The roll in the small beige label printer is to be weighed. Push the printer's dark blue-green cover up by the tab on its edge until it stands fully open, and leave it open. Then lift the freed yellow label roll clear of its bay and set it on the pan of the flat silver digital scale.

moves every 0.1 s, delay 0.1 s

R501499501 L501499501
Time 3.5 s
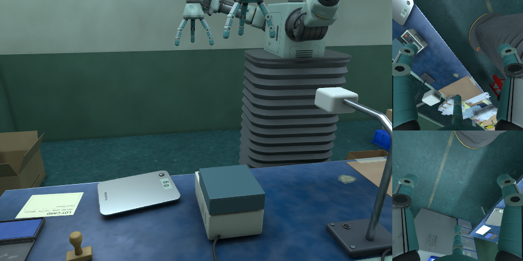C523 R497529571500600500507500400142t500418647i571541647m429541647e508485639 L540516492500600500492500600142t500582647i571459647m429459647e600455455

hold
L502498500500499500500
L502498498500498501500
L502497495500497502500
L503496491500495502500
L503496488501493502500e510503497
L504495485501491503500e514504497
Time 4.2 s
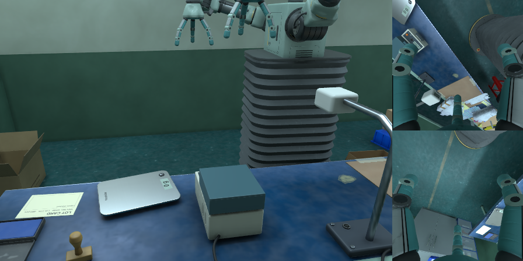C523 R497529571500600500507500400142t500418647i571541647m429541647e508485639 L540516491499600500490500599142t500582647i571459647m429459647e602456454

L504495482501490504500e516506496
L505495480501489504500e518509494
L506496477502488504500e520511493
L507497476503487504500e521514492
L508498474503485505500e523516491
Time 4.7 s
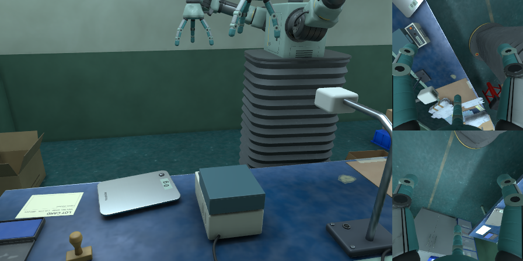C523 R497529571500600500507500400142t500418647i571541647m429541647e508485639 L541514483494600502476497597142t500582647i571459647m429459647e609460452

L509500472504484505500e523519491
L509501471504484505500
L509504471505484505500
L509506471506484505500
L509508471507483504500
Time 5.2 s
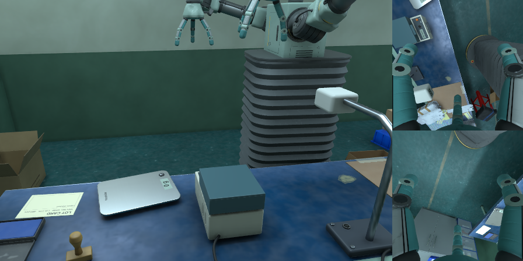C523 R497529571500600500507500400142t500418647i571541647m429541647e508485639 L544515472486599506457489589142t500582647i571459647m429459647e619468449

L509511473507483504500e517531489
L508513474508484503500e514533489
L505516476508485503500e510536488
L503518478508486502500e506538488
L501519481509486502500e502538489
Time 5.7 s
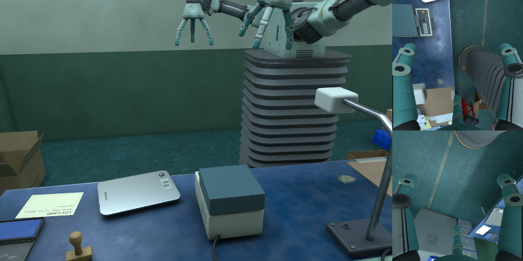C523 R497529571500600500507500400142t500418647i571541647m429541647e508485639 L547520461479597513439476576142t500582647i571459647m429459647e627481444

L498520484509487501500e499538489
L495521486509488501500e495536490
L493522489508489500500e490536490
L490522491507490499500e488533491
L487520494506491499500e483532491
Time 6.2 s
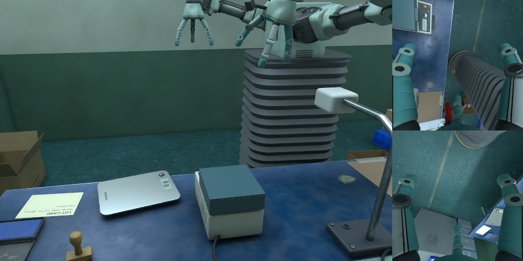C523 R497529571500600500507500400142t500418647i571541647m429541647e508485639 L546528454474594521427466560142t500582647i571459647m429459647e628495440

L485519496506492499500e480529492
L483517498505493498500e477527492
L482515499504494498500e477520494
L480512500503494497500e474517494
Re500501499 L480509501502495497500e474513496
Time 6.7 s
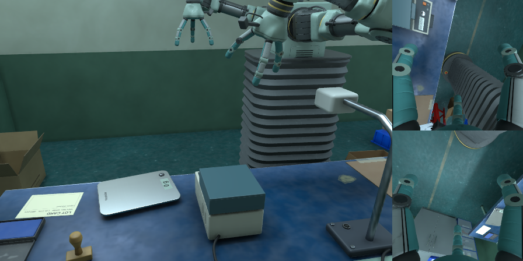C523 R497529571500600500507500400142t500418647i571541647m429541647e508485639 L539536451473593526420463548142t500582647i571459647m429459647e621507437

L480507502501495497500e473510495
L480504502500495498500e474506496
L481502502499495498500e475503497
R502499502 L482500501498495498500
L484498500497496498500
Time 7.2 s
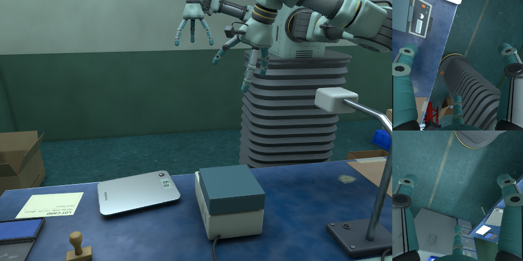C523 R497529571500600500507500400142t500418647i571541647m429541647e508485639 L531540451475593526416466542142t500582647i571459647m429459647e612511436

L485497499497496498500
L486495499496496498500
L488494499496496498500e480494500
L489493498496495498500e482494501
L491493498496496498500e485493501
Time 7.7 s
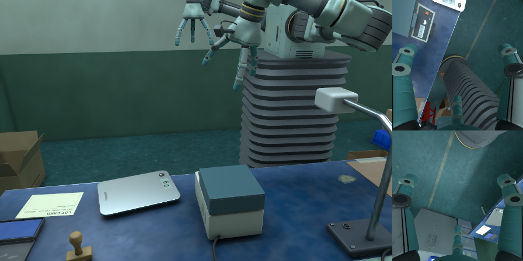C523 R497529571500600500507500400142t500418647i571541647m429541647e508485639 L524539450476595520413470538142t500582647i571459647m429459647e604510436

Re500500498 L492493498496496499500e488490501
Re500500498 L494493497496496499500e491489501
L495492497
L496492497497497499500
L497492497497497499500
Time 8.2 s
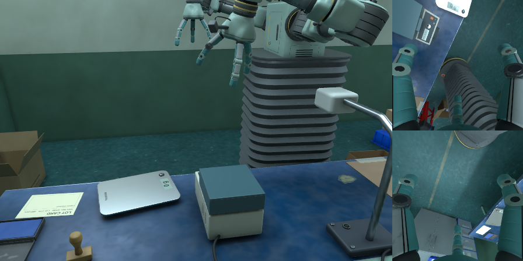C523 R497529571500600500507500400142t500418647i571541647m429541647e508485639 L521538449477596515410473535142t500582647i571459647m429459647e600507436

hold
L499496500498498500500
L500497500
hold
hold
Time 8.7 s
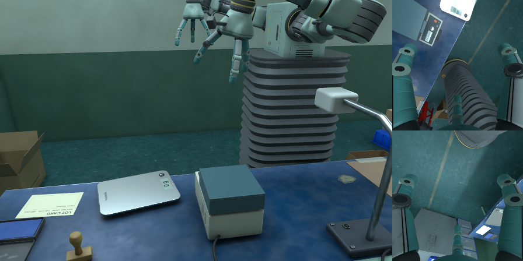C523 R497529571500600500507500400142t500418647i571541647m429541647e508485639 L520536448478597511409475533142t500582647i571459647m429459647e598505436

hold
hold
hold
L502497502
L503497503
hold
L502497502
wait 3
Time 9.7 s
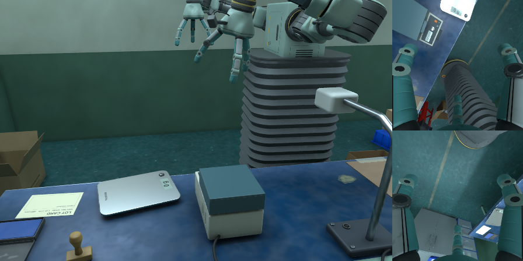C523 R497529571500600500507500400142t500418647i571541647m429541647e508485639 L520535448478597511409475532142t500582647i571459647m429459647e598505436

L498503501499500499500t500497500i497502500m503502500
L495508501497499499500t500488500i490506500m510506500
L491515501495497497500t500488500i490506500m510506500
L489519500493496497500t500490500i490505500m510505500
L489522500491495495500t500493500i490505500m510505500
L490523499489494495500t500495500i490506500m510506500
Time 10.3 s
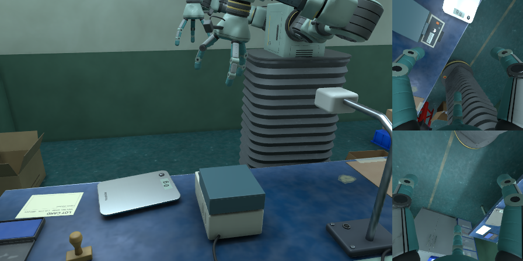C523 R497529571500600500507500400142t500418647i571541647m429541647e508485639 L518539448480598506407479531123t500569647i560465647m440465647e596504436

L491524498488493495500t500495500i491506500m509506500
L493525498488493495500t500494500i491506500m509506500
L494526498488493494500t500493500i490506500m510506500
L495526497487493494500t500492500i490506500m510506500
L496526496487493493500t500491500i490506500m510506500
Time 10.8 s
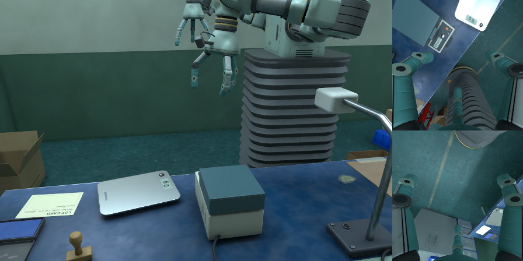C523 R497529571500600500507500400142t500418647i571541647m429541647e508485639 L514550446488599490404490525095t500560647i546474647m454474647e589503437

L498526495486493493500t500491500i490506500m510506500
L500526495486492493500t500492500i489506500m511506500
L501526495485492493500t500491500i489506500m511506500
L501526494485492493500t500488500i495503500m505503500
L502526494485492493500t500488500i495503500m505503500
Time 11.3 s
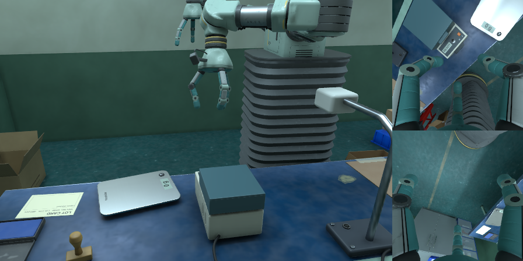C523 R497529571500600500507500400142t500418647i571541647m429541647e508485639 L513561443499596471401504515063t500547647i531482647m469482647e581503439

L502526493485492493500t500487500
L503526493485491493500t500496499i492504498m508504498
L504526492485491493500t500487495i482510492m518510492
L504526492484491493500t500497500i501500500m499500500e467503514
L505526491484491492500e467504515
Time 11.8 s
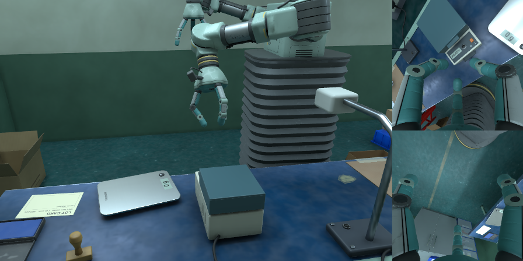C523 R497529571500600500507500400142t500418647i571541647m429541647e508485639 L514572439514587453401516502036t500531646i520488645m480488645e570504442

L505525490484491492500e465507517
L505525490484491492500e463513519
L505525490483491492500e464517520
L505525490483491491500
L504524489482491491500
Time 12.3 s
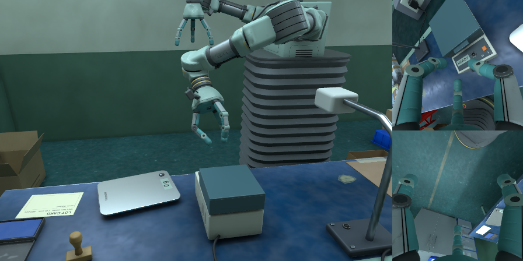C523 R497529571500600500507500400142t500418647i571541647m429541647e508485639 L516583435530573438405526485043t500530647i526486647m474486647e557507448

L504523489483491491500
L503521489484491492500
L503516491487493494500
L502511494490495496500
L502505497
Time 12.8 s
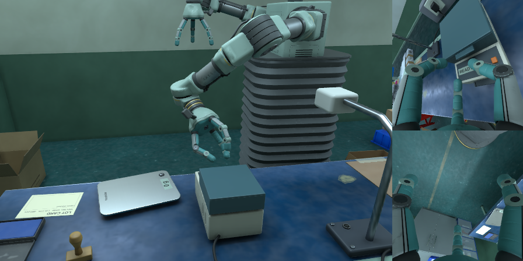C523 R497529571500600500507500400142t500418647i571541647m429541647e508485639 L518592430546553429411532466044t500530647i526486647m474486647e544516457

hold
hold
hold
hold
L501502498
L502505494
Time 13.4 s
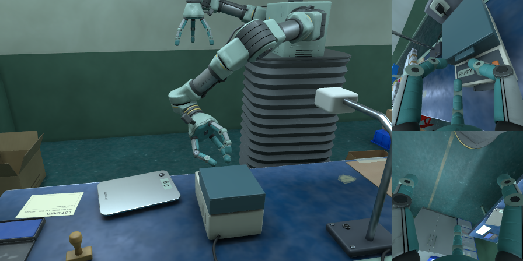C523 R497529571500600500507500400142t500418647i571541647m429541647e508485639 L518593428548548427413532463044t500530647i526486647m474486647e542519460

L503508490
L503508488500499500500
L503507489
L502505491
L502502494
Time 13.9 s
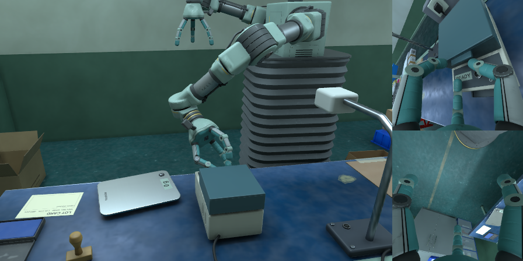C523 R497529571500600500507500400142t500418647i571541647m429541647e508485639 L518597425549548428413532462044t500530647i526486647m474486647e543521459

L502501496499500501500
L502502498496500505500
L502503500492499509500
L503504501489498513500t500501500
L503504502488497515500
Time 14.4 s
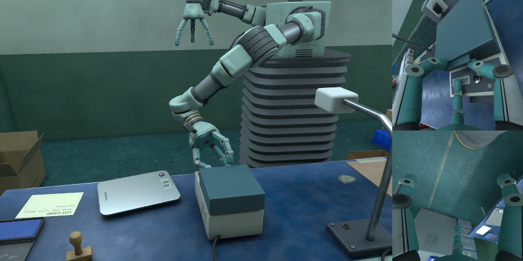C523 R497529571500600500507500400142t500418647i571541647m429541647e508485639 L519598423547548426412527461043t500529647i526486647m474486647e544523459

L503504501487496516500
L502504500486495516500m495502501
L501503499486493516500m491503502e493508507
L500502499486491515500m487504502
L499501498485490514500m482506503
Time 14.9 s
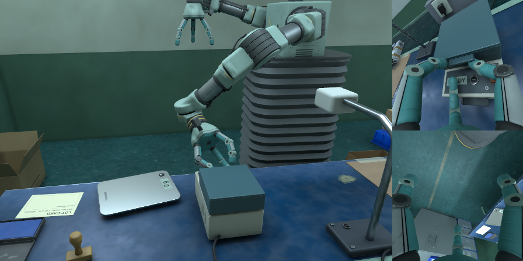C523 R497529572500600500507500400142t500418647i571541647m429541647e508485639 L519599424543544421412503454040t500531647i526486647m487480644e544525459

L498500498485489514500t500499500m477507504
L498499498485489513500m471506505e485510516
L499500499488490510500m469505505
L499497497494494504500m467504505
L499492495501498498500m465503505
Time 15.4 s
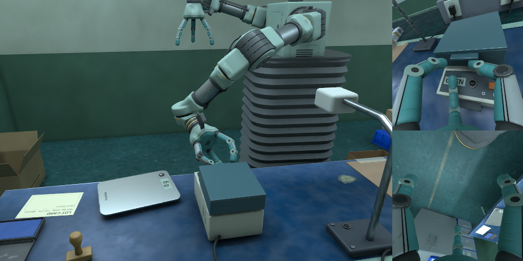C523 R497529572500600500507500400142t500418647i571541647m429541647e508485639 L519598424547539421420481443037t500530647i526486647m489483643e541526462

L500486493508502492500m464501504
L501483493512504489500m468500502
L502485495510504490500m473499501
Lt500502500m481500499
Lt500503500m492498499
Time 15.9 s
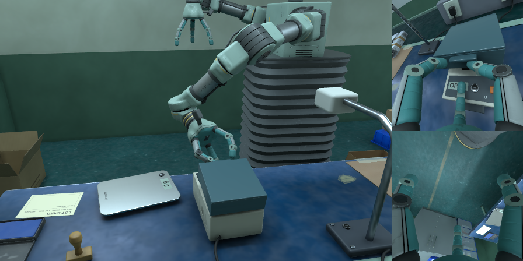C523 R497529571500600500507500400142t500418647i571541647m429541647e508485639 L518593422549543424418494443051t500528646i526486647m459488648e542520460

L502497501t500499499i495502498m510496498
Lt500490497i486508494m527501495
Lt500480492i475514487m539510488
R501499501 Lt500475488i470517481m539516482
Lt500484493i478513486m521510490
